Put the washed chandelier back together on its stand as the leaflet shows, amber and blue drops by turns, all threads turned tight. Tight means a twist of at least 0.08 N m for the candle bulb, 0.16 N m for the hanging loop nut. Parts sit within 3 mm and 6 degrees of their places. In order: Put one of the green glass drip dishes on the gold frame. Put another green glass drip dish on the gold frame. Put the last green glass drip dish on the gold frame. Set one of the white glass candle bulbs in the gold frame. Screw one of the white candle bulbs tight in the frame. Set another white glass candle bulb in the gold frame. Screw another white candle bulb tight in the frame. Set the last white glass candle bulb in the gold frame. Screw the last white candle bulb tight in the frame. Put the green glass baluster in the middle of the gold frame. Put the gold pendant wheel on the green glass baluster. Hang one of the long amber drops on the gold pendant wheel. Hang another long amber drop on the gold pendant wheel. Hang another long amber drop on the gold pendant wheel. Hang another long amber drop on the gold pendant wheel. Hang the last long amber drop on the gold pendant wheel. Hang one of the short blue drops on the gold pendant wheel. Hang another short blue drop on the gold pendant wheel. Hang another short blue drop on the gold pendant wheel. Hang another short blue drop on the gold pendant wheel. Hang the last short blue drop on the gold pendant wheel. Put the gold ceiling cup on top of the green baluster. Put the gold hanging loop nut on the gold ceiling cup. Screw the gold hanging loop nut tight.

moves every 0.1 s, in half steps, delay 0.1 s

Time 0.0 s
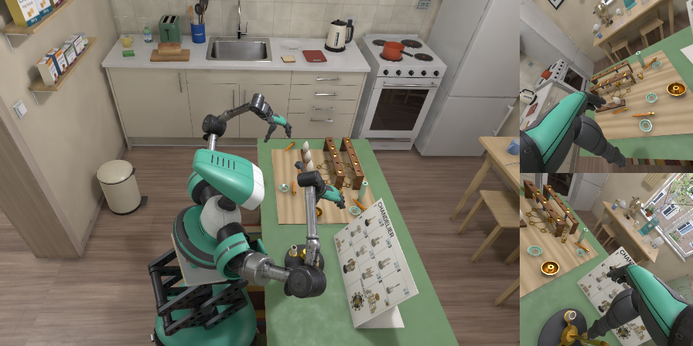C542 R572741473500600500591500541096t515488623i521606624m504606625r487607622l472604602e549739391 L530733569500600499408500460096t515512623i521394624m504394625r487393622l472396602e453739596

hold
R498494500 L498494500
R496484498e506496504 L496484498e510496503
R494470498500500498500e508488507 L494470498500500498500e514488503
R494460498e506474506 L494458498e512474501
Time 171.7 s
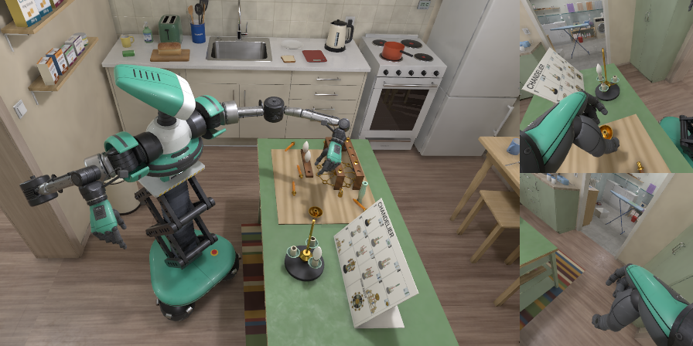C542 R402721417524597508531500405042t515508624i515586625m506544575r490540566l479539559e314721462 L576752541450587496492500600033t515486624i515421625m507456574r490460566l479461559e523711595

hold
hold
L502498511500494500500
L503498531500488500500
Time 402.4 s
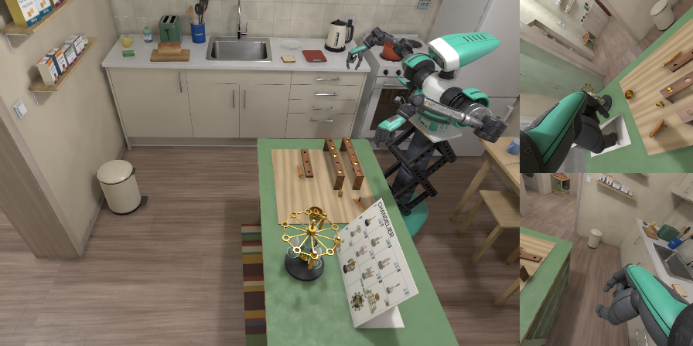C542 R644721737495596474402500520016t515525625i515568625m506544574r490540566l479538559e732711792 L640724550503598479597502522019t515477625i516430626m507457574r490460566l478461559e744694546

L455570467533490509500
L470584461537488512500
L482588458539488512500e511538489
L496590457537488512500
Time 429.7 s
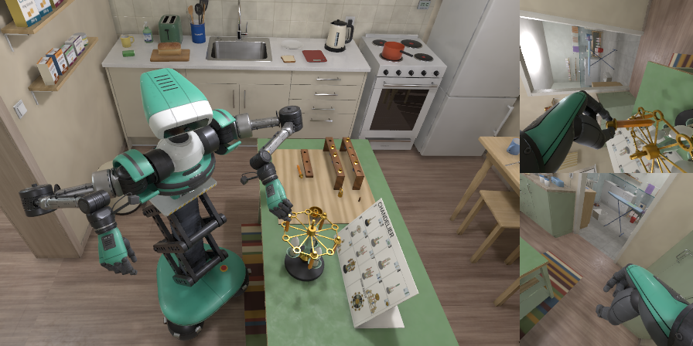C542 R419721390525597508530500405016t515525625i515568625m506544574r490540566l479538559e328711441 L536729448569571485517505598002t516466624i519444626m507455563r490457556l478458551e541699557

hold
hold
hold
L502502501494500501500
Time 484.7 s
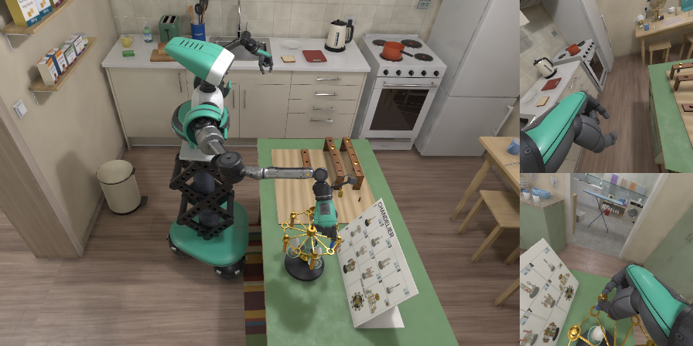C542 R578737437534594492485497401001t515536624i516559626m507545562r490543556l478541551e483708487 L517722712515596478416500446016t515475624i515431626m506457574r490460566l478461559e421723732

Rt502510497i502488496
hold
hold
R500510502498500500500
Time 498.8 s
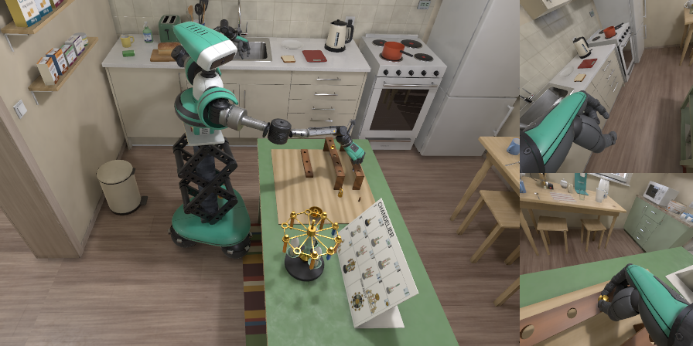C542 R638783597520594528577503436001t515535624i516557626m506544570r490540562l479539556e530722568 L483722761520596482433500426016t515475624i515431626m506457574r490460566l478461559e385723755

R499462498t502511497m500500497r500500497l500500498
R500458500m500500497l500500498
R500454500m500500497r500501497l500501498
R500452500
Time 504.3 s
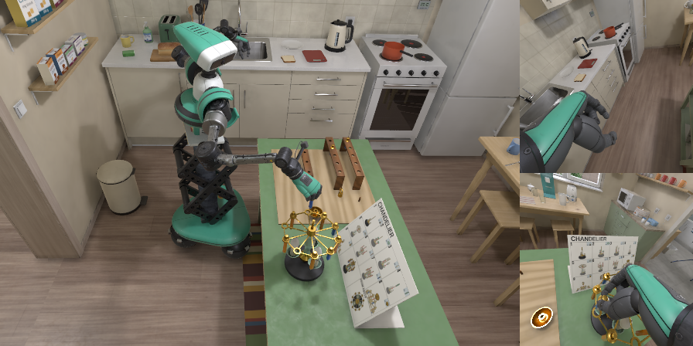C542 R563737484521595525578499438001t516535625i516557626m506545563r490543556l478541551e459720517 L483722761520596482433500426016t515475624i515431626m506457574r490460566l478461559e386723755

R493508497499500503500
R497504499
R500512500
R500526500
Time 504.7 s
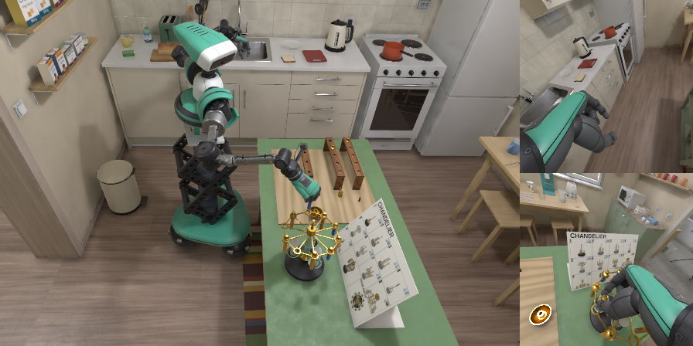C542 R562738484520595524578500438001t516535625i516557626m506545563r490543556l478541551e458720517 L483722761520596482433500426016t515475624i515431626m506457574r490460566l478461559e386723755

R500536500
R500540500
R500548500
R500554500t501512496
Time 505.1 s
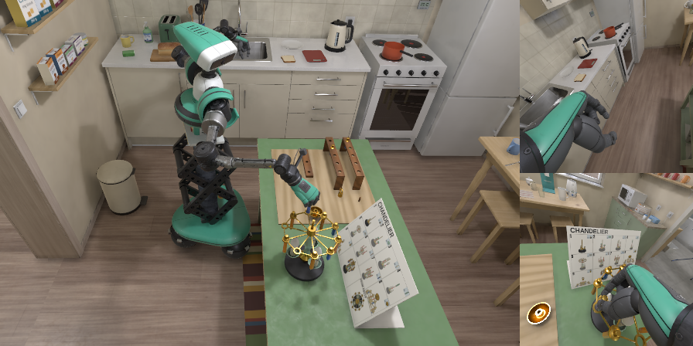C542 R562747483520595524578500438001t516535625i516557626m506545563r490543556l478541551e456721517 L483722761520596482433500426016t515475624i515431626m506457574r490460566l478461559e386723755

R500548500
R500534500
R498518501
hold
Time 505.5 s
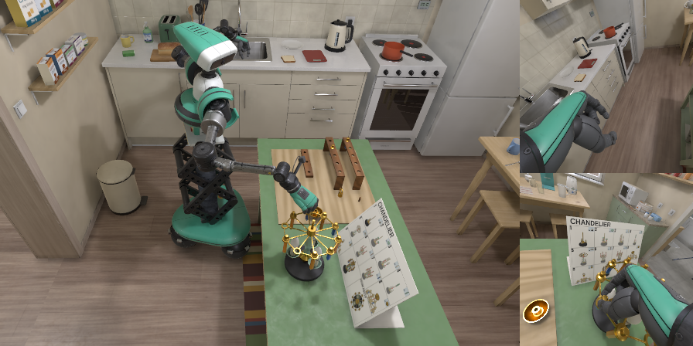C542 R562755484520595524578500438001t516535624i516557626m506545563r490543556l478541551e455722517 L483722761520596482433500426016t515475624i515431626m506457574r490460566l478461559e386723755

hold
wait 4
R499500498
R499502498
hold
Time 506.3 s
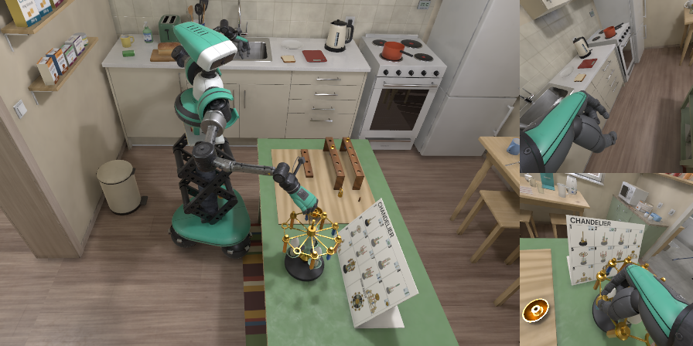C542 R562755483520595524578500438001t516535624i516557626m506545563r490543556l478541551e454722517 L483722761520596482433500426016t515475624i515431626m506457574r490460566l478461559e386723755

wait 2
Rt501506498i501494498
Rt499500500i500499500
Rt500499500i500501500
Rt500499500i500502500
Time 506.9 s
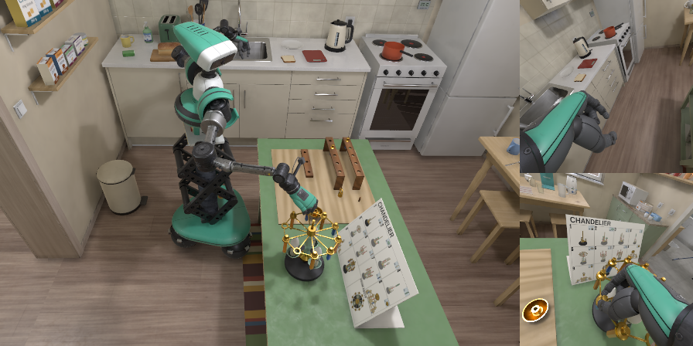C542 R562755483520595524578500437002t515534625i516558626m506545563r490543556l478541551e454722517 L483722761520596482433500426016t515475624i515431626m506457574r490460566l478461559e386723755

Rt501498500i500502500
Rt501497500i500503500
Rt500492500i499508500m500499504r500498504l500500502
Rt500491500i499511500l500499503
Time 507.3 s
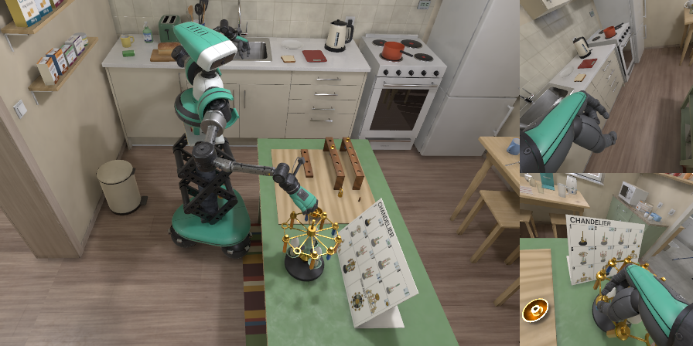C542 R562755483520595524578500437006t516531625i516560626m506545563r490543556l478541551e454722517 L483722761520596482433500426016t515475624i515431626m506457574r490460566l478461559e386723755

Rt499493500m500499508r500498507l501498506
Ri499505499m500500505r500500504
Rm500500504r500500504l500500503
Rm500500502r500500502l500500502
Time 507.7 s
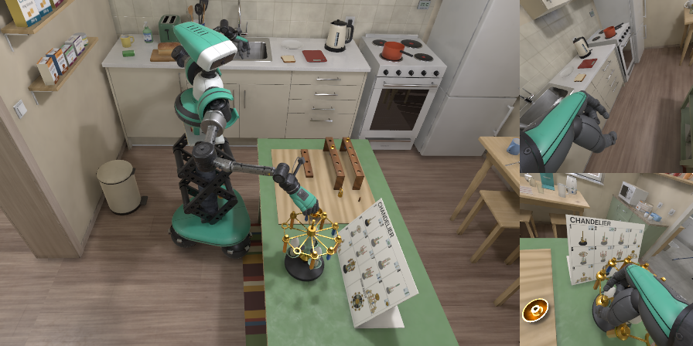C542 R562755483520595524578500437019t515523625i515570626m507544570r490541563l479539557e454722517 L483722761520596482433500426016t515475624i515431626m506457574r490460566l478461559e386723755

Rm500500502r500500502l500500502
Rm500500502r500500502
R500492500m500500502
R499478498i500499500r500499501e503502501
R496464498m500500501e504502499
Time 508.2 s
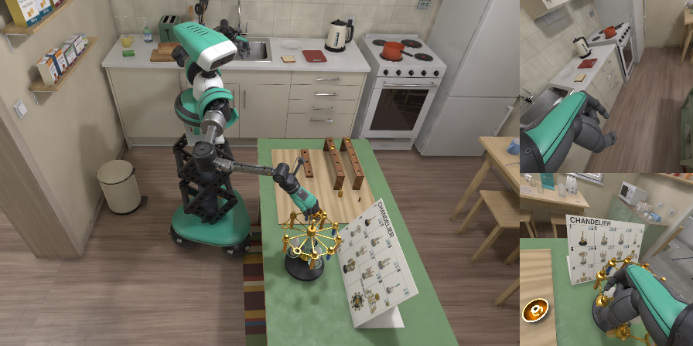C542 R562754483520595524578500437019t515523625i515571625m507544573r490541565l478540559e455722517 L483722761520596482433500426016t515475624i515431626m506457574r490460566l478461559e386723755

R496452498e509500499
R499456510e506496498
R509468532
R520488559
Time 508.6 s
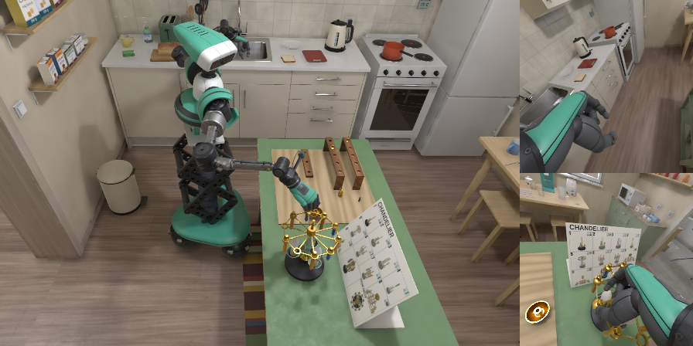C542 R561746484520595524578500437019t515523625i515570625m507543574r490540566l478540559e455722517 L483722761520596482433500426016t515475624i515431626m506457574r490460566l478461559e386723755

R528496582
R533502596
R534506605
R536510608
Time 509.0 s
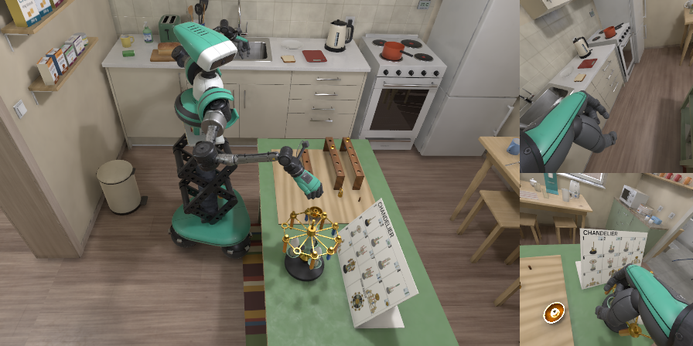C542 R567745501520595524578500437019t515523625i515570625m507543574r490540566l478540559e456720517 L483722761520596482433500426016t515475624i515431626m506457574r490460566l478461559e386723755

R537510610502502499500e529496497
R537512610502504499500e538496499
R537512610502506499500e545494499
R536514608501508502500
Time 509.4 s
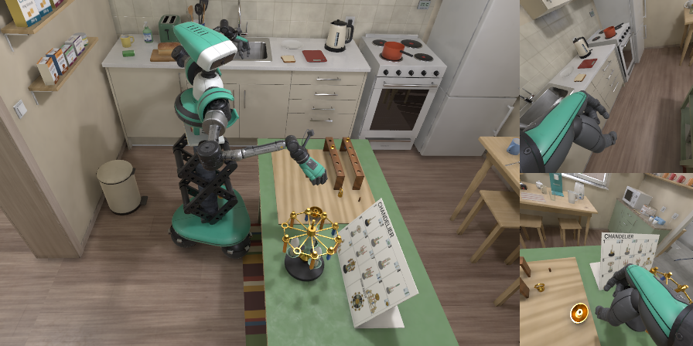C542 R575748523521595524577500436019t515523625i515570625m507543574r490540566l478540559e463719517 L483722761520596482433500426016t515475624i515431626m506457574r490460566l478461559e386723755

R536512608502508499500
R535512609502508499500
R535512609502510499500
R536514608502510499500
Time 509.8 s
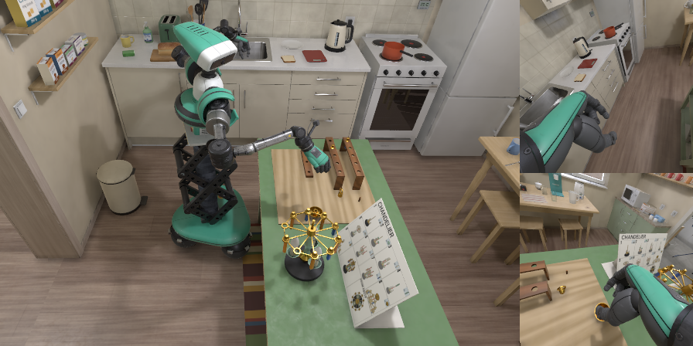C542 R582750546522595524573500431019t515523625i515570625m507543574r490540566l478540559e476716518 L483722761520596482433500426016t515475624i515431626m506457574r490460566l478461559e386723755

R537514610502508499500
R536514608502508499500
R536514608502510499500
R536516608502510499500
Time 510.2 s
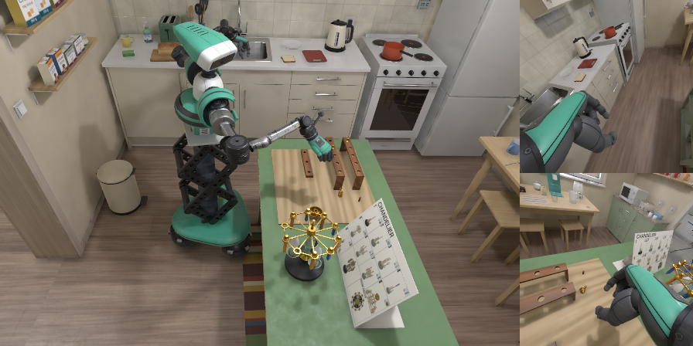C542 R589753568524594523568501427019t515523625i515570625m507543574r490540566l478540559e494714524 L483722761520596482433500426016t515475624i515431626m506457574r490460566l478461559e386723755

R537516610502508499500e594488557
R536516608502506499500
R536516608
R535520606500502500500
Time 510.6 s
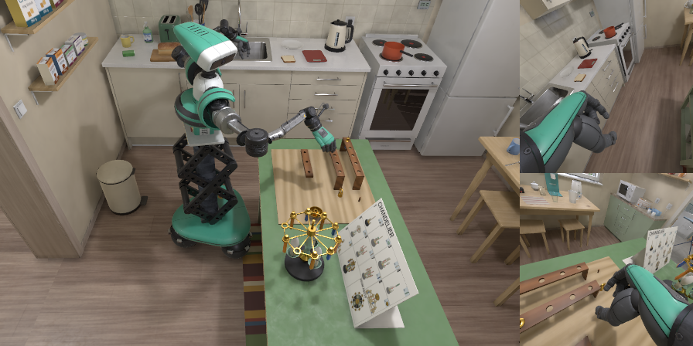C542 R597757590526594523564501423019t515523625i515570625m507543574r490540566l478540559e512712537 L483722761520596482433500426016t515475624i515431626m506457574r490460566l478461559e386723755

R535520606
R536524604
R535528602e556502588
R532532591e546504583
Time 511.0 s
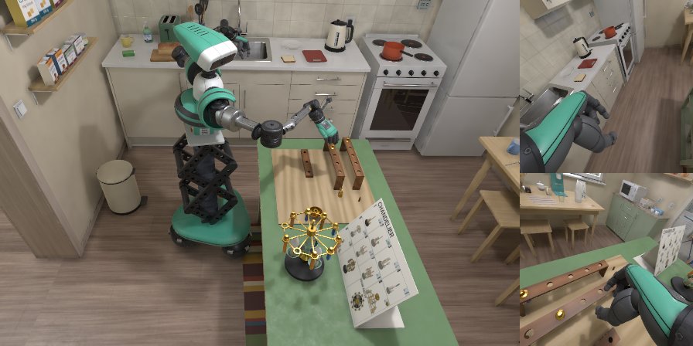C542 R604762612525594523563502423019t515523625i515570625m507543574r490540566l478540559e525713554 L483722761520596482433500426016t515475624i515431626m506457574r490460566l478461559e386723755

R527532576e533508571
R520532552
R513528530
R506522513
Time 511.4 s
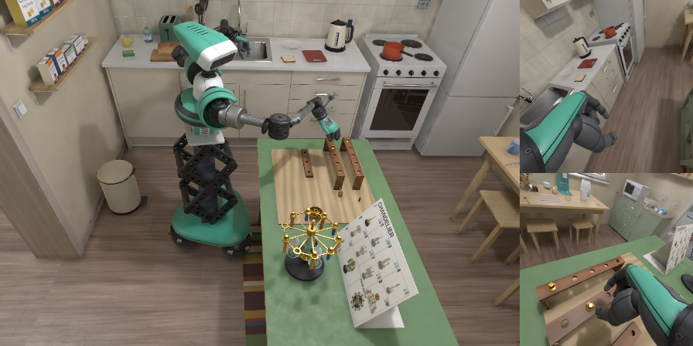C542 R609768626525594523564501423019t515523625i515570625m507543574r490540566l478540559e530714566 L483722761520596482433500426016t515475624i515431626m506457574r490460566l478461559e385723755

R502512503
hold
hold
hold
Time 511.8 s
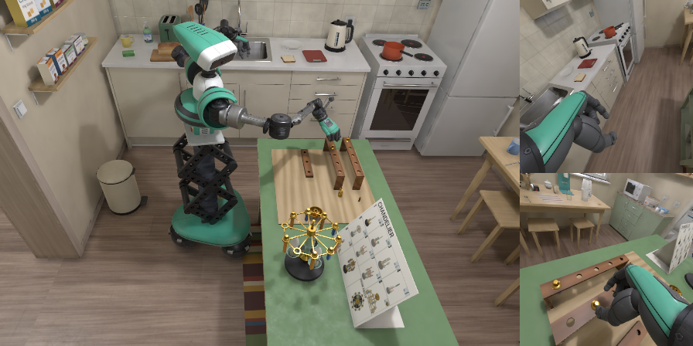C542 R609771627526594523564501423019t515523625i515570625m507543574r490540566l478540559e531715566 L483722761520596482433500426016t515475624i515431626m506457574r490460566l478461559e385723755

hold
R500508500
R501522502501500502500
R504536502
R505544504
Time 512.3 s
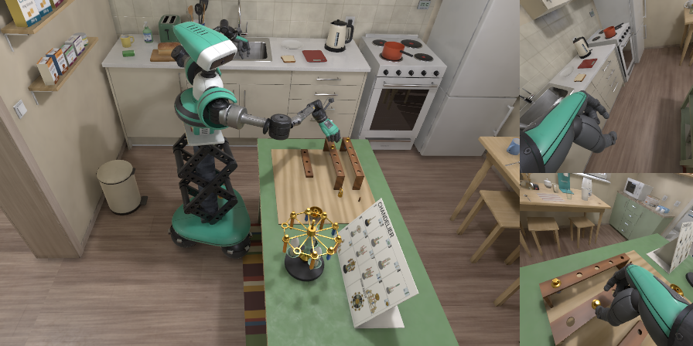C542 R610775627525594523564502423019t515523625i515570625m507543574r490540566l478540559e531717567 L483722761520596482433500426016t515475624i515431626m506457574r490460566l478461559e385723755

R505544504
R505538504
R504528502500500500500
R501522502
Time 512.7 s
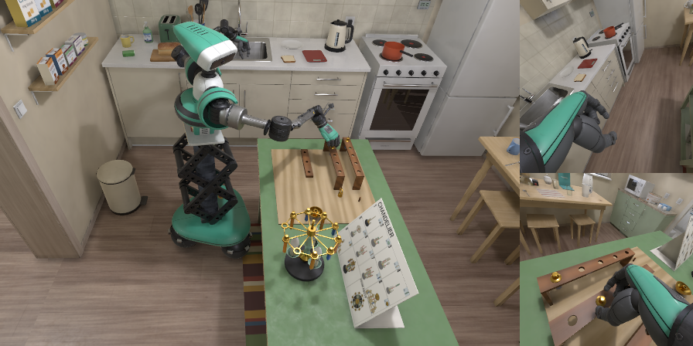C542 R611783628525594523564502423019t515523625i515570625m507543574r490540566l478540559e531721569 L483722761520596482433500426016t515475624i515431626m506457574r490460566l478461559e385723755

hold
hold
hold
R500500500
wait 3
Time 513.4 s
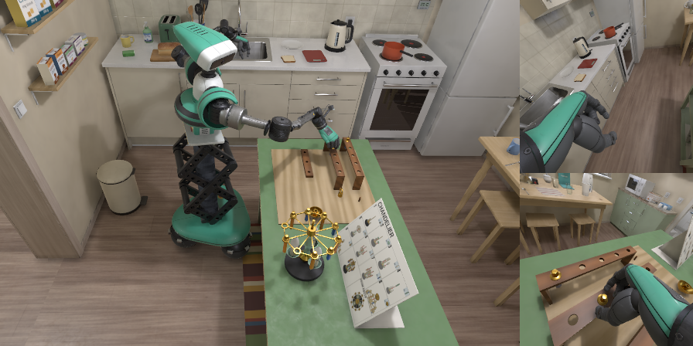C542 R611784628525594523563502423019t515523625i515570625m507543574r490540566l478540559e531721570 L483722761520596482433500426016t515475624i515431626m506457574r490460566l478461559e385723755

Rt500506499i500496500
hold
Rt500506500i500496500
Ri500496500
Rt500503500i500496500
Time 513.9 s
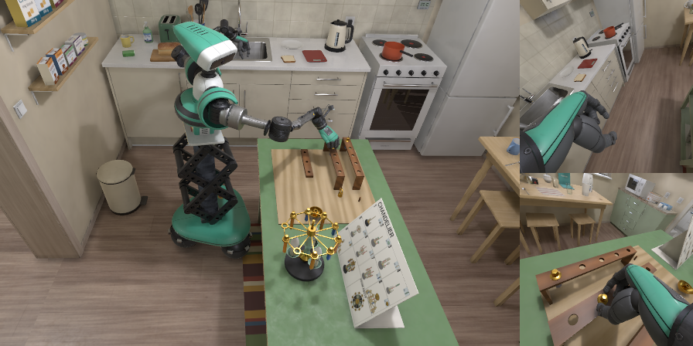C542 R611784628525594523563502423011t515529624i515566625m507543574r490540566l478540559e531721570 L483722761520596482433500426016t515475624i515431626m506457574r490460566l478461559e385723755

Rt500504500i500496500
Rt500504500i500496500
Rt500504500i501496500
Rt500504500i501495500
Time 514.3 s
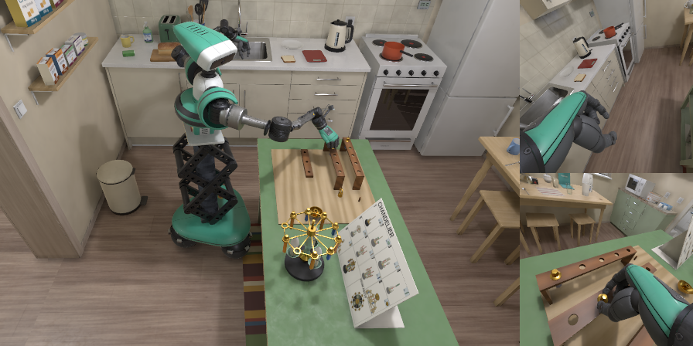C542 R611784628525594523563502423004t515533624i515561625m507544574r490540566l478540559e531721570 L483722761520596482433500426016t515475624i515431626m506457574r490460566l478461559e385723755

Rt500504500i501495500
Rt500501500i500499500
Rt500505498i500495498
Rt500509497i501491497m500500497r500500497l501500498
Rt501511496i502489496
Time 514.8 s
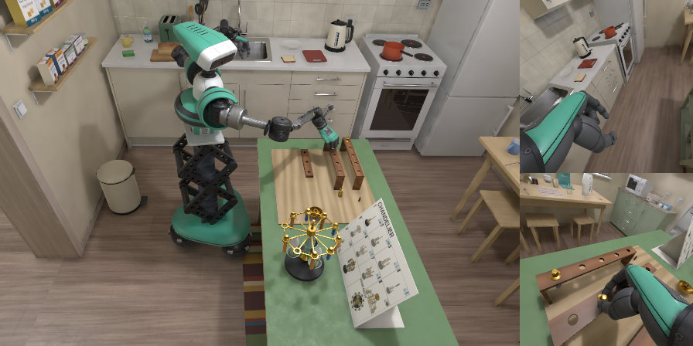C542 R611784628525594523563502423002t515535624i516559625m507544574r490540566l478540559e531721570 L483722761520596482433500426016t515475624i515431626m506457574r490460566l478461559e385723755

Rm500500497r500500497l501500497
Rt501511496i501489496m500500497r500500497
R500492500m500500497l500500498e503490501
R500478500t501511497m500500497r500500497l500500498e502484499
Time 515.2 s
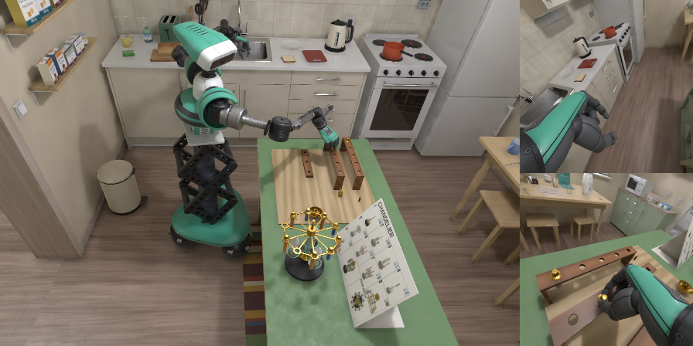C542 R611784628525594523563502423001t515535624i516558625m507544570r490540562l479540556e531721570 L483722761520596482433500426016t515475624i515431626m506457574r490460566l478461559e386723755

R500466500
R500456500m500500497r500501497l500501498
R499454498
R500448500m500500497r500501498l500501498
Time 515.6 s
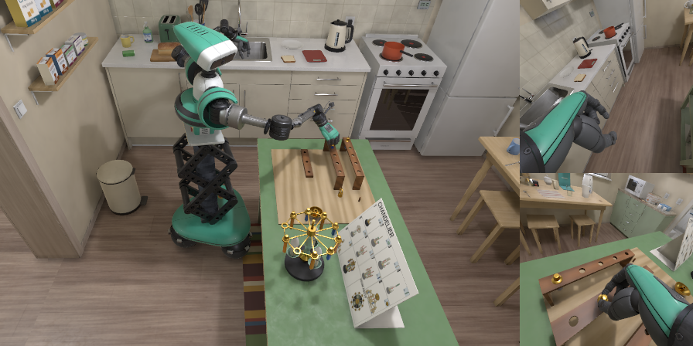C542 R611777628525594523564502423001t515535624i516558625m507544566r490540559l479540553e531717569 L483722761520596482433500426016t515475624i515431626m506457574r490460566l478461559e385723755

R499448498
R497450492m500501498r500501498l500501498
R491456479
R481462465e486480461
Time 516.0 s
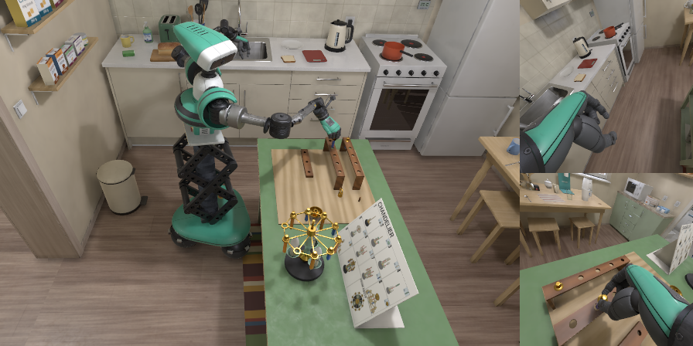C542 R611767627525594523564502423001t515535624i516558625m507545564r490541557l478541551e530714566 L483722761520596482433500426016t515475624i515431626m506457574r490460566l478461559e385723755

R479470458i502490497m500500499r499502499
R483480463
R490488478
R496494491
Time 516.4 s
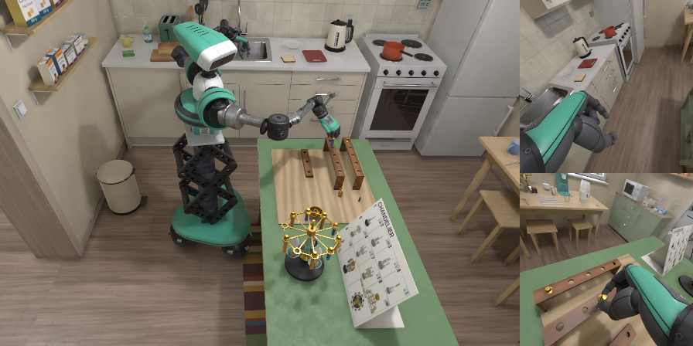C542 R607762620525594523564502423001t515536624i516559625m507545563r490543556l478542551e527712559 L483722761520596482433500426016t515475624i515431626m506457574r490460566l478461559e386723755

hold
hold
hold
R494492487500502500500
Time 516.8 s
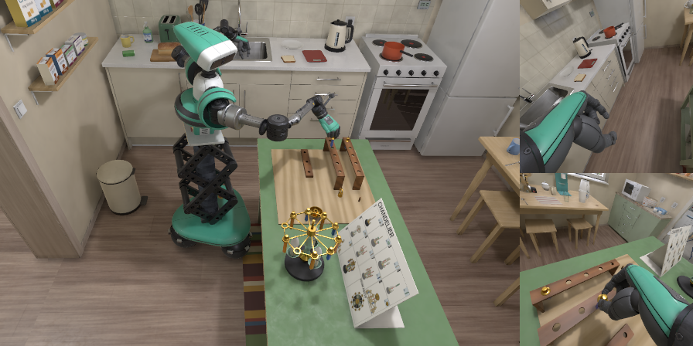C542 R607761619525594523564502423001t515536624i516559625m507545563r490543556l478542551e527712558 L483722761520596482433500426016t515475624i515431626m506457574r490460566l478461559e386723755

R487484473500506500500
R477476455500508500500
R470470441500510500500
R463462424500512500500
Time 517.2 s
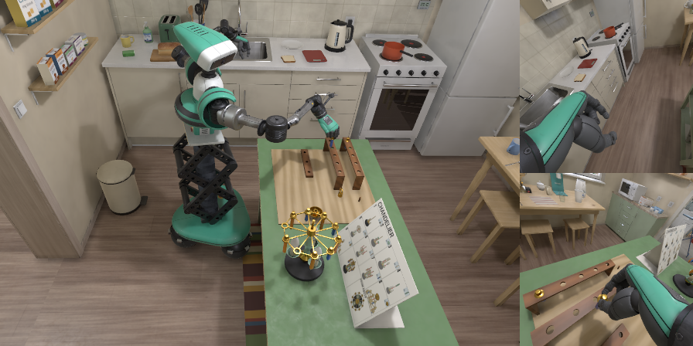C542 R604758613526594522560502420001t515536624i516559625m507545563r490543556l478542551e524711552 L483722761520596482433500426016t515475624i515431626m506457574r490460566l478461559e386723755

R458458412500514500500
R455456405498516501500
R455458400499518503500e443490437
R457458399499518503500t502511497i501489496
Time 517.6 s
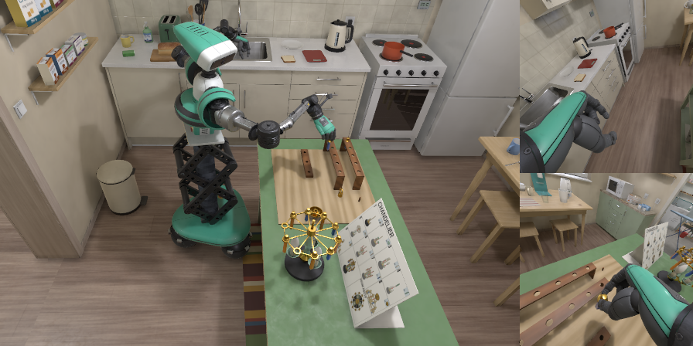C542 R595750595528594519552502415001t515536624i516559625m507545563r490543556l478542551e513710539 L483722761520596482433500426016t515475624i515431626m506457574r490460566l478461559e385723755

R457460399500518500500
R455464397498518501500
R457464396498518501500
R459466395498518501500
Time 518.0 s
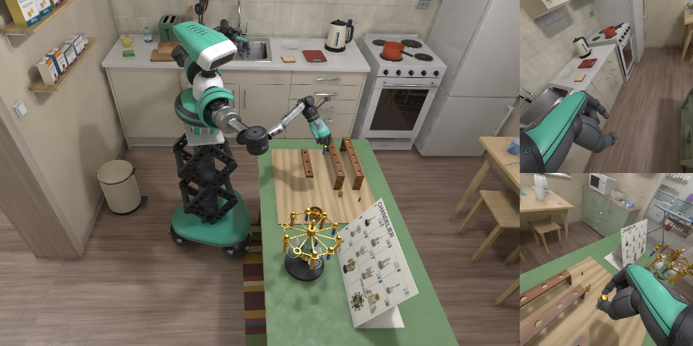C542 R587742574530594516541502409001t515536624i516559625m507545563r490543556l478542551e500710528 L483722761520596482433500426016t515475624i515431626m506457574r490460566l478461559e385723755

R459466395500520500500
R458468394500520500500
R459470395500520500500
R460474394498520501500
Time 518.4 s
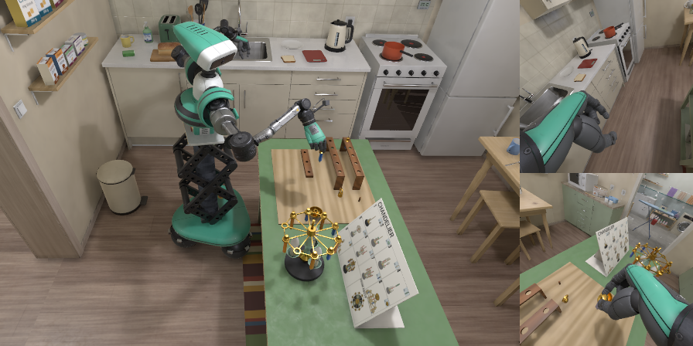C542 R578735552532594512528502404001t515536624i516559625m507545563r490543556l478542551e487713521 L483722761520596482433500426016t515475624i515431626m506457574r490460566l478461559e385723755

R462476393498520501500e447518482
R461476391498520501500e451520485
R461480391498520501500e453520488
R464478392500518500500e457514490
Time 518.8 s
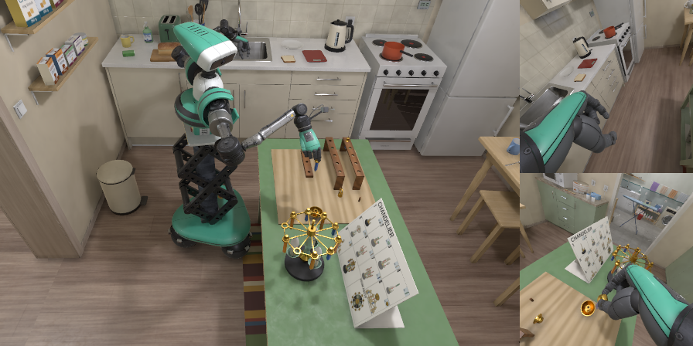C542 R570731530533594507515502401001t515536624i516559625m507545563r490543556l478542551e477716518 L483722761520596482433500426016t515475624i515431626m506457574r490460566l478461559e386724755

R464482392500518500500e461512492
R464486392497520499500e464510497
R465490391497520499500e470512498
R467490390498518501500
